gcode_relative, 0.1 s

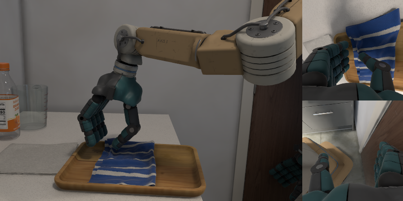R 230 -225 622, 51 41 -75, 61 -80 -3, 156, tips 0 -96 181, 43 93 184, 14 93 184, -14 93 184, -43 93 184. L 465 595 974, 23 12 -97, -83 -48 -26, 31, tips 0 34 181, 43 -23 184, 14 -23 184, -14 -23 184, -43 -23 184. Camera -154 1108 1245, 65 -73 -21, -74 -67 3

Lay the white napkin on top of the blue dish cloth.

T1 G91 G1 X-0.2 Y-0.2 Z0.1
T2 G91 G1 X12.2 Y5.5 Z9.4 A1.3 B-1.9 C2.1 S25.9
T2 M100 (thumb) 0.0 -0.9 -0.2
